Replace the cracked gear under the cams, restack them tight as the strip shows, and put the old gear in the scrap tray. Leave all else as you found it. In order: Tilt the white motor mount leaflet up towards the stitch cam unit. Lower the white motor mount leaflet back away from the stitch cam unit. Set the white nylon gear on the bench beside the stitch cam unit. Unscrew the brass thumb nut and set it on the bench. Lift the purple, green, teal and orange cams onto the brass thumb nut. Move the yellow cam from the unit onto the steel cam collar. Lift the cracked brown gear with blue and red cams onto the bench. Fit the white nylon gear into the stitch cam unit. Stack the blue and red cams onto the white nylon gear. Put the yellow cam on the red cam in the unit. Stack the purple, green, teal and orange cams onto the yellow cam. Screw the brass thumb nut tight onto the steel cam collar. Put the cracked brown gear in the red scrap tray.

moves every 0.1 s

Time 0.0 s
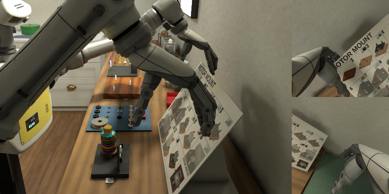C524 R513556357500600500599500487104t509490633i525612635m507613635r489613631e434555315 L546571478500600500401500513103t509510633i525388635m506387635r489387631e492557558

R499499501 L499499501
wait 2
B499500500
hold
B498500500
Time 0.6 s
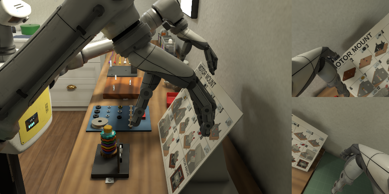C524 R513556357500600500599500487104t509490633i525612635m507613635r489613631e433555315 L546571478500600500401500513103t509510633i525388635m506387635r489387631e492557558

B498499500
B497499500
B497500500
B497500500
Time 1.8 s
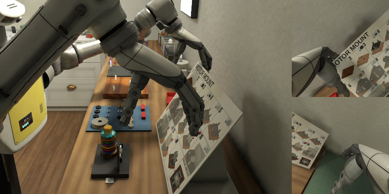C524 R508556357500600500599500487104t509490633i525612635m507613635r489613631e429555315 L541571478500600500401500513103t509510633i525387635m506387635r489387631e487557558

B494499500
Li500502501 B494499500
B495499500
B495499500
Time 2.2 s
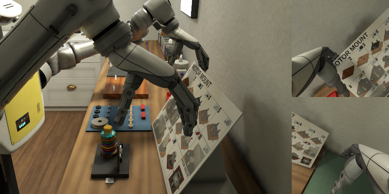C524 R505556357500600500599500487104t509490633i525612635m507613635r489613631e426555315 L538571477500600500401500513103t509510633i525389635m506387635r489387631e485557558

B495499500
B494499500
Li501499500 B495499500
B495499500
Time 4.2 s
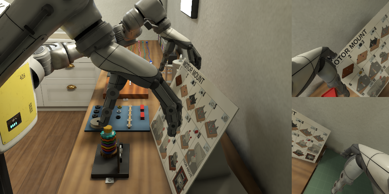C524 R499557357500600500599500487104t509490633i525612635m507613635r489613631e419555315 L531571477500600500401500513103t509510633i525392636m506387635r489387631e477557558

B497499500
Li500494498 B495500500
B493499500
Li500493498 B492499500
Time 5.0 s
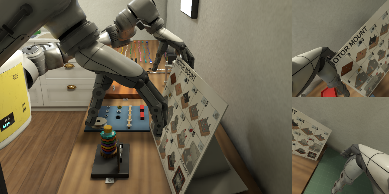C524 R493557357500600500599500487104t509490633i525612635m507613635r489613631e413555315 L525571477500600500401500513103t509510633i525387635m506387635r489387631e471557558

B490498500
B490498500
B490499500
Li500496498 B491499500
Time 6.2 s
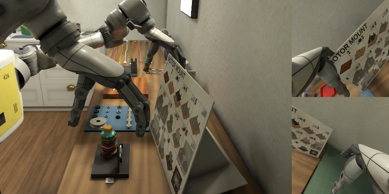C524 R485557356500600500599500487104t509490633i525612635m507613635r489613631e405556314 L518571477500600500401500513103t509510633i525388635m506387635r489387631e464557557

B495499500
Li500495498 B493499500
B492499500
Li500495497 B491499500
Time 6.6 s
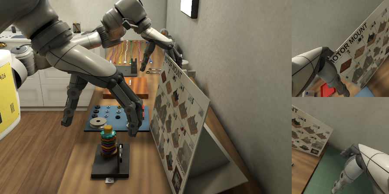C524 R482556356500600500599500487104t509490633i525612635m507613635r489613631e402555314 L514571477500600500401500513103t509510633i525386634m506387635r489387631e461557557

B491498500
Li501495498 B490498500
B490498500
B490498500
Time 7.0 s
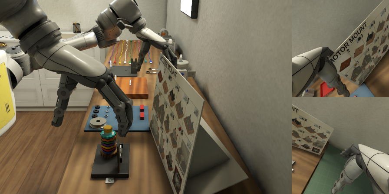C524 R477556356500600500599500487104t509490633i525612635m507613635r489613631e398555314 L510571477500600500401500513103t509510633i525385634m506387635r489387631e457557557

B490499500
B491499500
B492499500
Li500498499 B493499500
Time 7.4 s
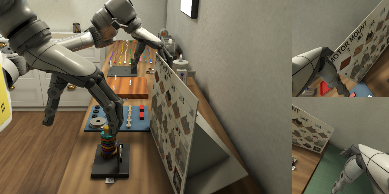C524 R474556356500600500599500487104t509490633i525612635m507613635r489613631e394555314 L506571477500600500401500513103t509510633i525384634m506387635r489387631e453557557

B494499500
Li500498499 B495499500
hold
Li500497498
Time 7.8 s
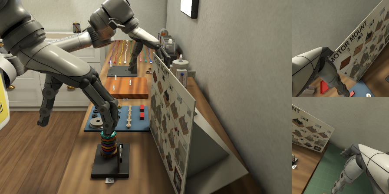C524 R472556356500600500599500487104t509490633i525612635m507613635r489613631e392556314 L504571476500600500401500513103t509510633i525386634m506387635r489387631e451557557

Li500498499 B498500500
Li500499500 B495499500
Li500499500 B493499500
B492499500
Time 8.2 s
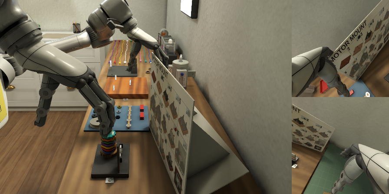C524 R470556356500600500599500487104t509490633i525612635m507613635r489613631e391555314 L502571476500600500401500513103t509510633i525386634m506387635r489387631e449557557

Li500501500 B493499500
B496499500
hold
hold
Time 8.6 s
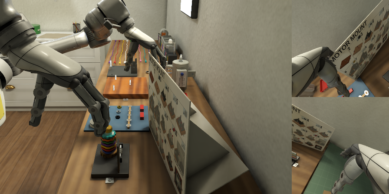C524 R468556356500600500599500487104t509490633i525612635m507613635r489613631e389556314 L501571476500600500401500513103t509510633i525391636m506387635r489387631e447557557

hold
hold
Li501494498
Li500495499
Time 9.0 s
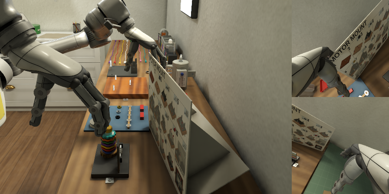C524 R468556356500600500599500487104t509490633i525612635m507613635r489613631e389555314 L501571476500600500401500513103t509510633i525390636m506387635r489387631e447557557

Li500496499
hold
hold
L506499503
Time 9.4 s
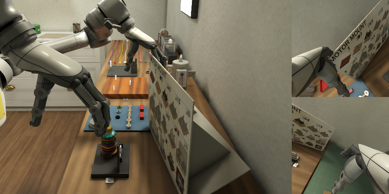C524 R468557356500600500599500487104t509490633i525612635m507613635r489613631e389555314 L501571476500600500401500513103t509510633i525387635m506387635r489387631e447557557

L513499504i500501500
L518500505
L519500505
L519499505
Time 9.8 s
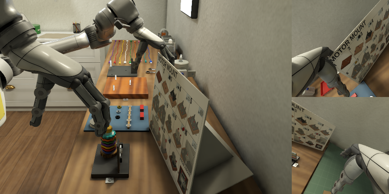C524 R468557356500600500599500487104t509490633i525612635m507613635r489613631e389555314 L509571478499600500401499513103t509510633i525388635m506387635r489387631e448557555

L519499505
L519499506
L519499506
L519499505
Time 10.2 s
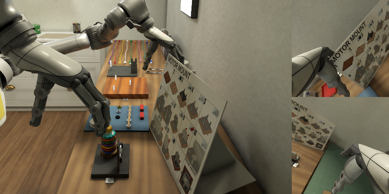C524 R468557356500600500599500487104t509490633i525612635m507613635r489613631e389555314 L517571480499600500401499513103t509510633i525388635m506387635r489387631e449558553

L519499505
L519499505i501500500
L518499505i501501500
L517499505i500502501
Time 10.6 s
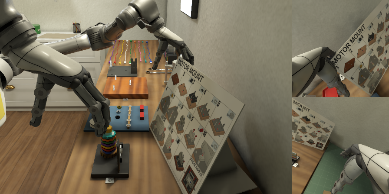C524 R468557356500600500599500487104t509490633i525612635m507613635r489613631e389555314 L527571482499600500401499513103t509510633i525388635m506387635r489387631e451558549

L516499505i500504501
L514499504i499505501
L513499504
L512499504i500505501
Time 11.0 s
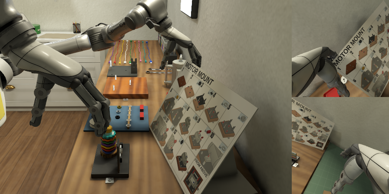C524 R468557356500600500599500487104t509490633i525612635m507613635r489613631e389555314 L533571483499600500401499513103t509510633i524393636m506387635r489387631e452558546

L511499503i500505502
L510499503i500506502
L509499503
L510499504i500497499
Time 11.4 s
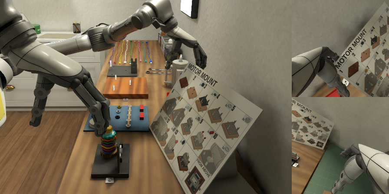C524 R468557356500600500599500487104t509490633i525612635m507613635r489613631e389555314 L538571484499600500401499513101t509510633i524398638m506387635r489387631e453558543

L510497505i500491498
L509488506i500490498
L507478508e499486490
L503469511e497480491
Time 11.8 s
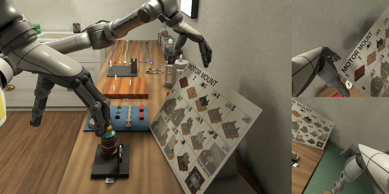C524 R468557356500600500599500487104t509490633i525612635m507613635r489613631e389555314 L542565487499600500401499513103t509510633i524390636m506387635r489387631e453554540

L499464516
L494470526500498499500
L488479537500495499500
L483488548500493499500
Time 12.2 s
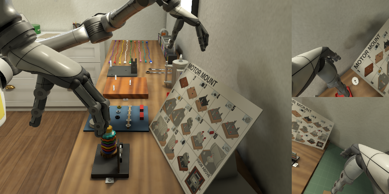C524 R468557356500600500599500487104t509490633i525612635m507613635r489613631e389555314 L540554499501600500400501508103t509510633i524390636m506387635r489387631e450548543

L480492553499493499500
L479495552500493499500
L480495547500493499500
L485496536500494500500e485498524
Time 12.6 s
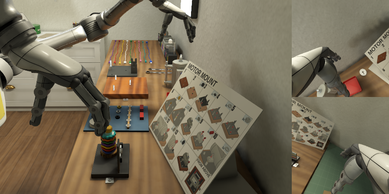C524 R468556356500600500599500487104t509490633i525612635m507613635r489613631e389555314 L532552518503600500400503499103t509510633i524390636m506387635r489387631e443550561

L490497524e490498514
L495498512500498500500
hold
hold
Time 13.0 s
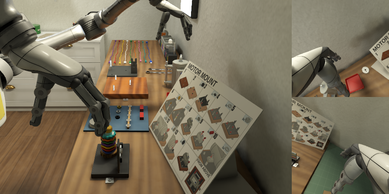C524 R468556356500600500599500487104t509490633i525612635m507613635r489613631e389556314 L530551524503600500400503495103t509510633i524390636m506387635r489387631e440549565

hold
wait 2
L498499501
L497499501
hold
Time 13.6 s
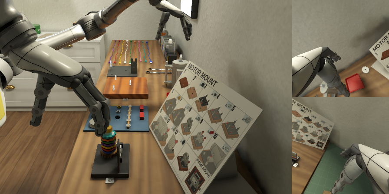C524 R468556356500600500599500487104t509490633i525612635m507613635r489613631e389556314 L530551524503600500400503495103t509510633i524390636m506387635r489387631e440549565

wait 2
Li501497499
Lr500509501
Lr499540495
Lr500566467
Lr500557446
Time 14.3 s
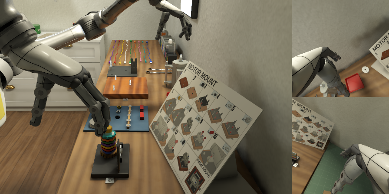C524 R468556356500600500599500487104t509490633i525612635m507613635r489613631e389556314 L530551524503600500400503495103t509510633i525389635m506387635r487429625e440549565

Lr502529451
Lr501506473
Lr501499490
Lr500499495
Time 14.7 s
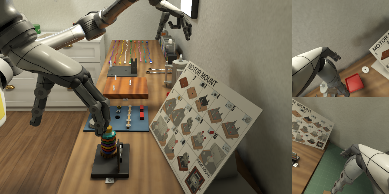C524 R468556356500600500599500487104t509490633i525612635m507613635r489613631e389556314 L530551524503600500400503495103t509510633i525389635m506387635r489458576e440549565

L501503499500502500500t501495501i501502500m500503500r500499497
L505511495500504500500t501493501i501505500m500507500
L510523490500507500500i500508500m500510500
L516535484500510500500t501496500i500505499m500505500
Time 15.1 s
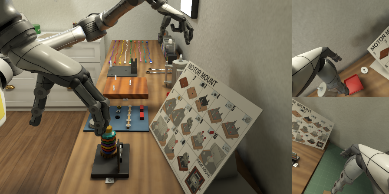C524 R468556356500600500599500487104t509490633i525612635m507613635r489613631e389556314 L532557522503600500400503501092t510504634i526396637m506394635r489456572e441552565

L521545480500513500500t501497500i500503498m500505500
L525553476500515500500t501497500i500498499
L525557476500515499500t500501500m500501500
L523558478500514499500t500491501i500504500m500505500r500500498e511529487
